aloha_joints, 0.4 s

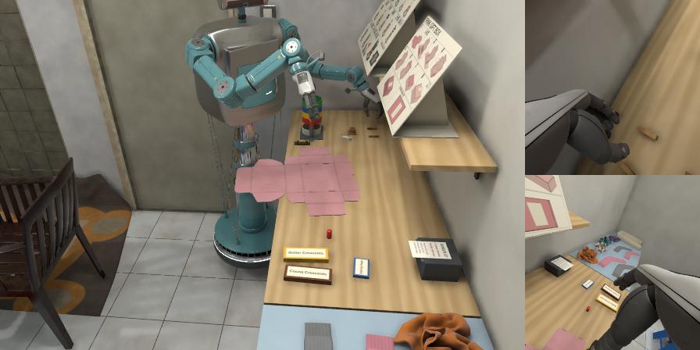R joints 74 14 -46 85 20 -108 85, 611 -133 406, 22 21 -95, 72 -70 2, 96, tips 15 -17 120, 21 110 123, 4 111 122. L joints -15 38 22 104 31 -58 12, 376 521 110, 3 6 -100, -95 -31 -4, 34, tips 15 -22 124, 24 -71 125, 6 -72 125. Torso joints 419. Base. Camera 1550 -1100 988, -67 52 -53, 63 77 -5
[-0.258, 0.658, 0.381, 1.815, 0.539, -1.016, 0.208, 0.36, 0.015, -0.022, 0.124, 0.024, -0.071, 0.125, 0.006, -0.072, 0.125, 1.285, 0.236, -0.804, 1.482, 0.351, -1.886, 1.487, 1.00, 0.015, -0.017, 0.120, 0.021, 0.110, 0.123, 0.004, 0.111, 0.122, 0.419, 0.000, 0.000, 0.000]

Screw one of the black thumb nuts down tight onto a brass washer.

[0.030, 0.680, 0.319, 1.396, 0.469, -0.934, 0.244, 0.36, 0.015, -0.022, 0.124, 0.024, -0.072, 0.126, 0.007, -0.072, 0.125, 1.285, 0.237, -0.804, 1.482, 0.351, -1.885, 1.487, 1.00, 0.015, -0.017, 0.120, 0.021, 0.111, 0.121, 0.004, 0.111, 0.122, 0.419, 0.000, 0.000, 0.000]
